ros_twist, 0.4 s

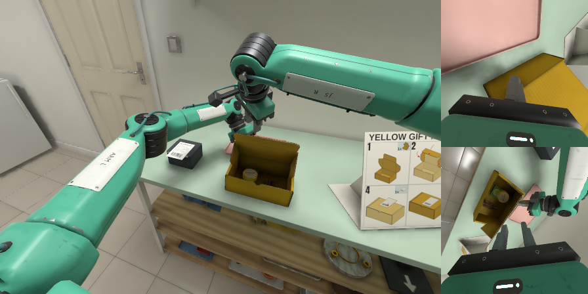R 613 108 291, 48 1 -88, 61 71 35, 30. L 758 129 69, -23 -53 -82, -32 -75 58, 0. Base. Head 21 34. Camera 139 32 533, 77 29 -57, 35 -94 0

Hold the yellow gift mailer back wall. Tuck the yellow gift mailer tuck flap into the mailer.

right_twist: {linear: {x: -0.007, y: -0.002, z: -0.024}, angular: {x: 0.01, y: -0.12, z: 0.00}}
right_gripper: {position: 0.030}
left_twist: {linear: {x: -0.002, y: -0.001, z: 0.000}, angular: {x: 0.00, y: 0.00, z: 0.00}}
left_gripper: {position: 0.000}
cmd_vel: {linear: {x: 0.000, y: 0.000}, angular: {z: 0.000}}
head: {pan: 0.00, tilt: 0.00}
